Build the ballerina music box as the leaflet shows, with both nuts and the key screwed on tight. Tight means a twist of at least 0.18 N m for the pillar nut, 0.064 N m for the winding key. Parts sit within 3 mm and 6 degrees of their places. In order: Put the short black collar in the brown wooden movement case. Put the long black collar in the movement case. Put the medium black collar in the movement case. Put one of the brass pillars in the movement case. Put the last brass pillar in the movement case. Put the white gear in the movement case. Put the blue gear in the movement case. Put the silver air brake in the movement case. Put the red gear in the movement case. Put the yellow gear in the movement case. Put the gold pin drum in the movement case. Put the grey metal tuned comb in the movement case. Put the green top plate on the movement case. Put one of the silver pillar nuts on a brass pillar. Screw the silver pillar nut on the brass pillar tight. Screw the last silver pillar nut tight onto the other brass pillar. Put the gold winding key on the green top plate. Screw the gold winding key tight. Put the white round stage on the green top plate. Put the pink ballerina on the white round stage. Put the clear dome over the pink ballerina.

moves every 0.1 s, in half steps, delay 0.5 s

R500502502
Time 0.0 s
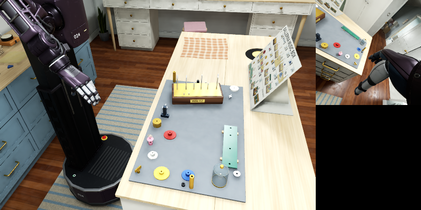C540 R434622418500600500592500460081t513490603i518589604m503590605r489590602l476588586e373531450

hold
R498500498500502498500
R493498491500506494500
R487498485501510490500
R481500481501514486500
R478502476503518484500
R476506474505520480500
R476512472508522479500
R478522476510524477500
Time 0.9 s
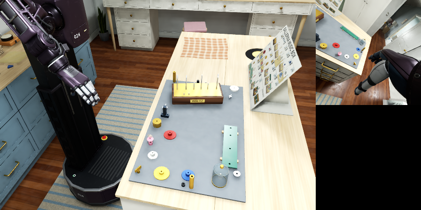C540 R433621417503600500590498457081t513490603i518589604m503590605r489590602l476588586e369533449

R483532483512524477500
R494542494514522477500e434582471
R510550503518520477500e444596468
R529556518522516478500e463606465
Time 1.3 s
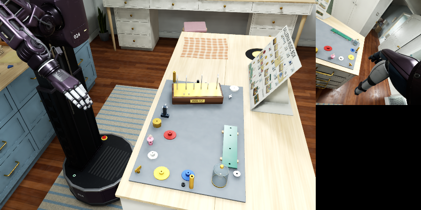C540 R429622411516599502583488446081t513490603i518589604m503590605r489590602l476588586e356540444

R548560534524510480500e485610465
R568558551523502484500e509612463
R589552569523496486500e529610462
R604540588521488490500e555600462
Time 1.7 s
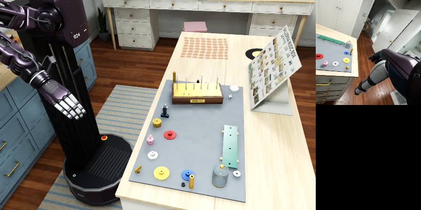C540 R426628408533594508570481431081t513490603i518589604m503590605r489590602l476588586e342558438

R613526603517482493500e577588466
R612514615514478497500
R603504622514478501500e604546476
R593496625514476507500e614514480
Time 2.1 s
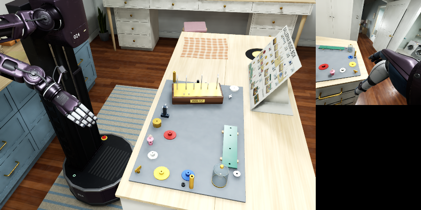C540 R438640416547586521564484425081t513490603i518589604m503590605r489590602l476588586e343583429

R585486629507474513500e629494488
R569482623499474516500e623474495
R548482604491476517500e608458504
R535480591483476519500e605444512
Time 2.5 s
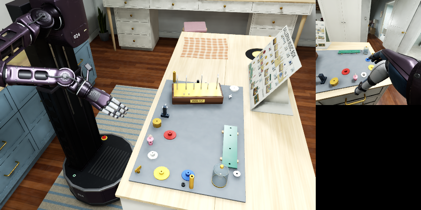C540 R461644438546580538573490432081t513490603i518589604m503590605r489590602l476588586e361600423

R523482574477480518500
R514482557473484518500e580424526
R507482543469486516500e570408531
R502480528467490516500e556406534
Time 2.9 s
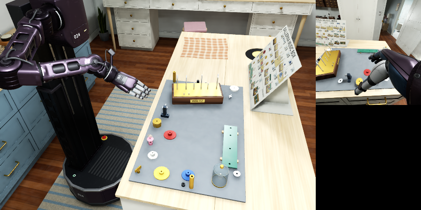C540 R476642463531583547584500446081t513490603i518589604m503590605r489590602l476588586e387596422

R499482516467494514500e543420535
R498482506469496512500e533426537
R496484500471498508500e526438534
R496486496475500506500e516446529
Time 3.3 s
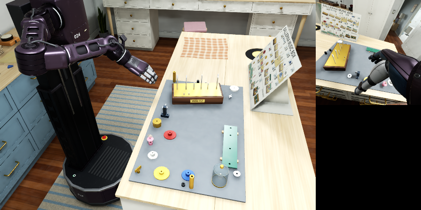C540 R480638476513593535590503457081t513490603i518589604m503590605r489590602l476588586e405582427

R496488496480500504500e510454525
R496490496486500505500e505466518
R498494498492500503500e501478510
hold
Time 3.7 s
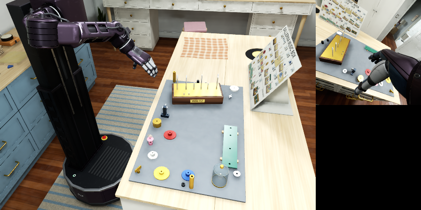C540 R480634478504599514592502461081t513490603i518589604m503590605r489590602l476588586e413568434

hold
hold
hold
hold
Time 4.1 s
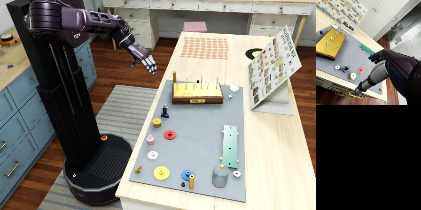C540 R479632476500600501592500460081t513490603i518589604m503590605r489590602l476588586e415562438

hold
R498502506
hold
hold
R500502504
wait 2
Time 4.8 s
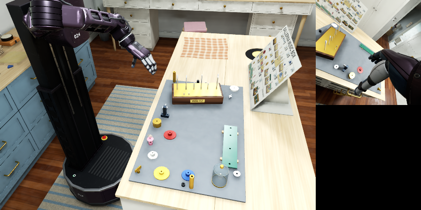C540 R479632476500600500592500460081t513490603i518589604m503590605r489590602l476588586e416562438

R500504504
R500514504e496506502
R500528502e496520502
R498540502e496534500
R500550502e498540498
R500552502e500542500
R500548502e498540500
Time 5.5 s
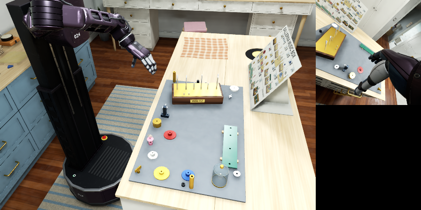C540 R479632476500600500592500460081t513490603i518589604m503590605r489590602l476588586e416563438

R498544504e496536500
R498540504e496534500
R500536504e496530500
R500536502e496530500
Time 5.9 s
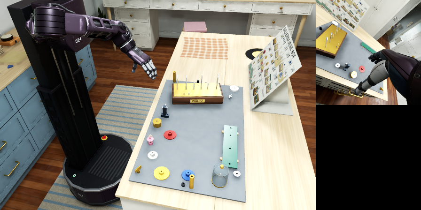C540 R479641476500600500592500460081t513490603i518589604m503590605r489590602l476588586e417572438

R500538502e496530500
R500536502e494530502
R500540502e494534502
R498544504e496540500
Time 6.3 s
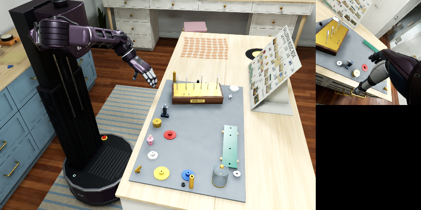C540 R479649476500600500592500460081t513490603i518589604m503590605r489590602l476588586e417580438

R498540504e496536500
R500528502e492526501
R500514502
hold
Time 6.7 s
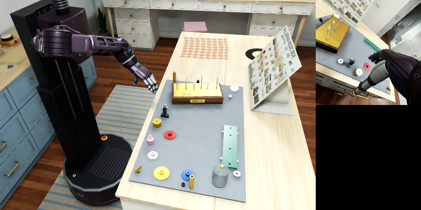C540 R479657476500600500592500460081t513490603i518589604m503590605r489590602l476588586e416588438

hold
hold
hold
R500484502
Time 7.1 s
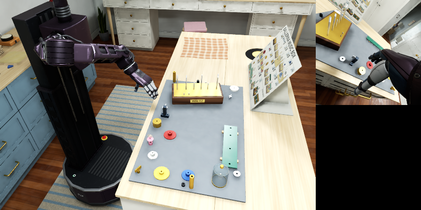C540 R479664476500600500592500460081t513490603i518589604m503590605r489590602l476588586e416594438

R500468502
R498462504
R498468504
R500482504
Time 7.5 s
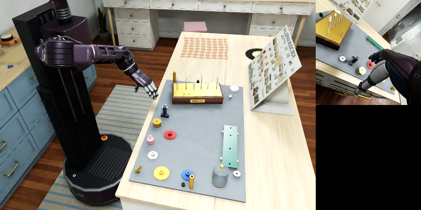C540 R479664476500600500592500460081t513490603i518589604m503590605r489590602l476588586e416594438

hold
hold
R500502502
hold
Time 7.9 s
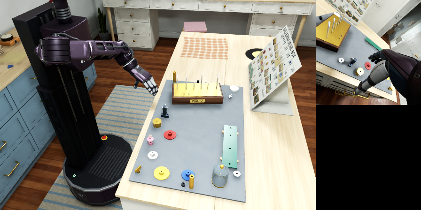C540 R479657476500600500592500460081t513490603i518589604m503590605r489590602l476588586e413590439

B502500504
B507498514
B513496529
B520495543
B526494555
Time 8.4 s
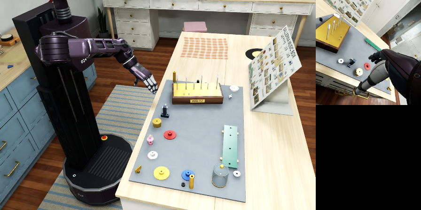C540 R479656476500600500592500460081t513490603i518589604m503590605r489590602l476588586e413590439

B530493564
B532492569
B532492569
B531493567
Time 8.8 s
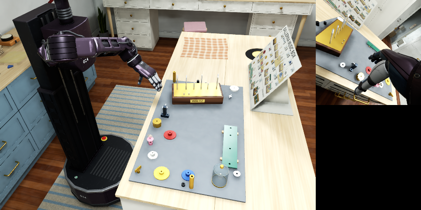C540 R488656481500600500595500468081t513490603i518589604m503590605r489590602l476588586e426590439

B529493563
B525494554
B520495541
B513496528
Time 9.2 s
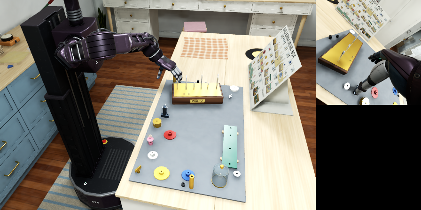C540 R510656497500600500599501488081t513490603i518589604m503590605r489590602l476588586e458590443

B505498513
hold
R477490516
R487496513498500498500
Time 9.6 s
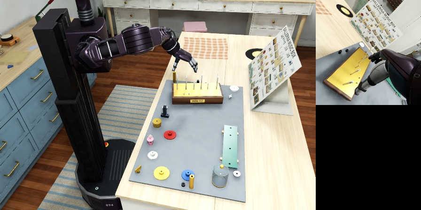C540 R526656513499600500600501505081t513490603i518589604m503590605r489590602l476588586e483590451

hold
R504506498
hold
hold
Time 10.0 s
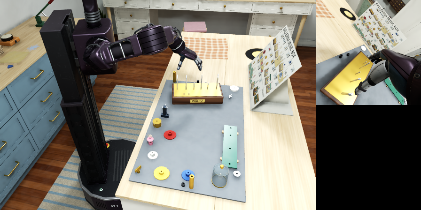C540 R528656516500600500600500507081t513490603i518589604m503590605r489590602l476588586e486588454

hold
hold
R496502502
hold
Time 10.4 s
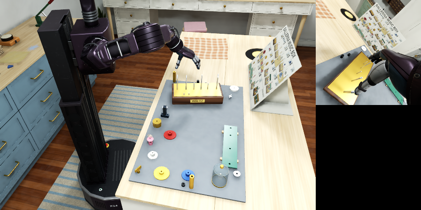C540 R528656515500600500600500507081t513490603i518589604m503590605r489590602l476588586e486589454

R498502502
hold
hold
hold
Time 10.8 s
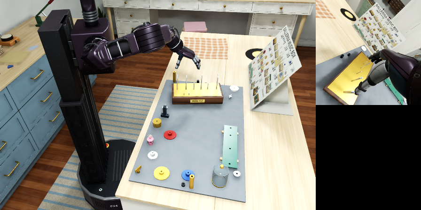C540 R527656516500600500600500507081t513490603i518589604m503590605r489590602l476588586e486588454

hold
hold
R496502504
hold
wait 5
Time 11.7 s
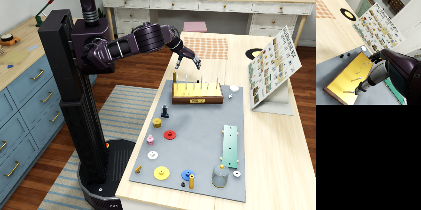C540 R527656515500600500600500507081t513490603i518589604m503590605r489590602l476588586e486589454

hold
Ri501500500r500493501l500499501
Rm501500500r500468497l501483506
Ri502500500m502500500r501447475l505456499
R496500504r502456458l506448476
Rr501479463l504467460
Rr501496481
Rl500501485
hold
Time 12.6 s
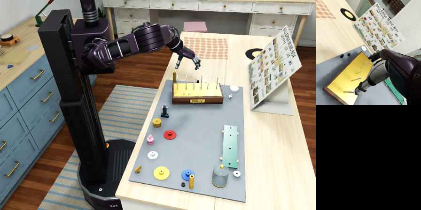C540 R527656515500600500600500507081t513490603i519589604m504590605r490554597l478566592e486589454

R499504490500504500500t500512501i500486501m500488500r500501496
R500506470500508500500
R504510442500516500500t500513501i500488500m500488500
R508514418500522500500t500511500i500489500m500488500r500500499
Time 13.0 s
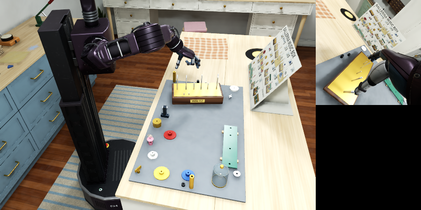C540 R527656516500600500600500507081t513489603i520589604m505590605r492533560l482533552e486588454

R511518401500526500500t500512500i500488500m500488500e457528429
R510518392498530500500t500511500i500488500m500488500e453528428
R508516392498530500500t500511500i500495500m500489500e451532432
R506518392498532500500t500508500i500495500m500495500e451536436
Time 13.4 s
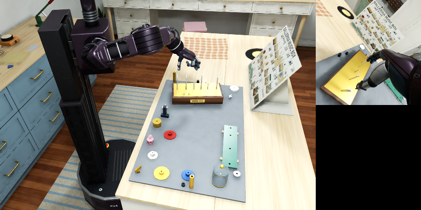C540 R528657509500600500600500501062t513502605i520575605m505578605r492534556l482533551e484590449

R504518390500532500500t500503500m500496500e448538442
R502518390500532500500t500502499m500497499e448540446
R498520390498532500500t501512497i499493498m500492498r500500498l500500498e450548450
R496520391498534500500t500505499i500497499m500498499r500500499l500500499e453552456
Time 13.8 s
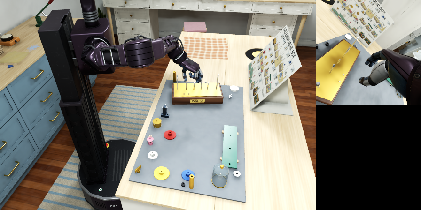C540 R531660487500600500598500481034t513515605i520561606m505562605r492534556l482533550e475595436

R494520391498534500500t500498501i500501501m500502501r500500501
R490518391498534500500i501503501r500500501
R486518391498534500500
R484520393498534500500i500501500
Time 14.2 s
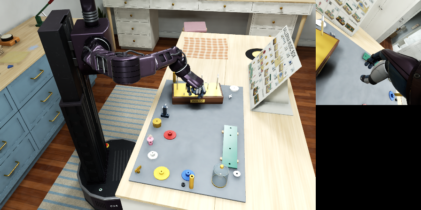C540 R532664463500600501591500459022t513522604i520557605m505557605r492534555l482533550e464603424

R482520392498536500500
R478520392500538500500
R472520394500538500500
R470520395498536500500
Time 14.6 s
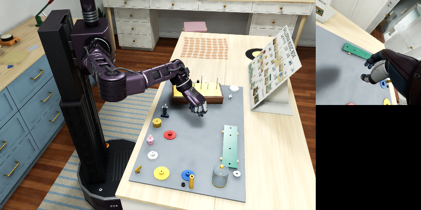C540 R531668439500600501578501438025t513521605i520557605m505558605r492534556l482533549e454613417

R466520395498538500500
R462518397498538500500
R459516401498538500500
R457514407498538500500
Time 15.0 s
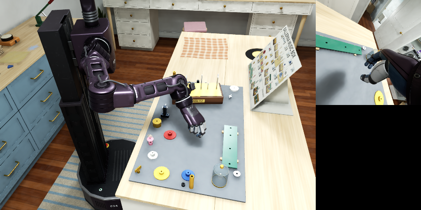C540 R527672416500600501559501419026t513520605i520558606m505558605r492534556l482533549e446619414

R461530425498532500500
R473558456498518500500
R485570483
R492558497500502500500
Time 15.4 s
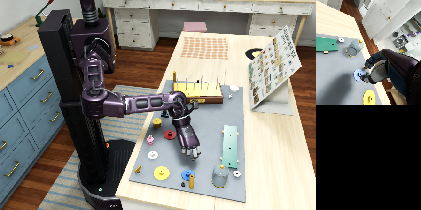C540 R520676394500600501535501406026t513520605i520558606m505558605r492534556l482533549e440623413

R496536504
R496514506
hold
hold
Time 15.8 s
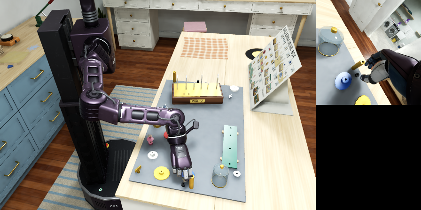C540 R514686382500600500521500402026t513520605i520558606m505558605r492534556l482533549e440624413

hold
hold
hold
hold
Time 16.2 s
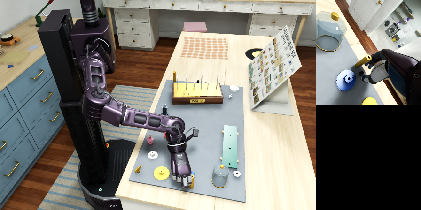C540 R514691382500600500520500402026t513520605i520558606m505558605r492534556l482533549e442624413

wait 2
R494504506
R494508506
R494510504
R494512504
R494512504
R494510504
R492510505
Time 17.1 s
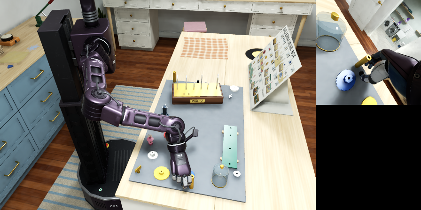C540 R514691382500600500520500402026t513520605i520558606m505558605r492534556l482533549e442624413

R492512505
R494512504
R496510504
R496512504
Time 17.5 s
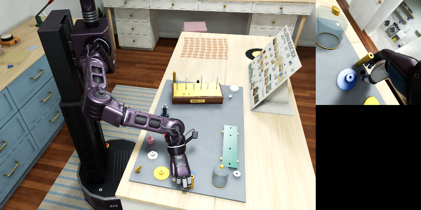C540 R514693382500600500520500402026t513520605i520558606m505558605r492534556l482533549e443625413

R494512504
R496498506
R494498504
hold
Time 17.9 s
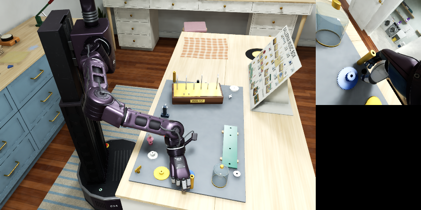C540 R514696382500600500520500402026t513520605i520558606m505558605r492534556l482533549e444625413

hold
hold
hold
Rt500505500i500496500m500496500
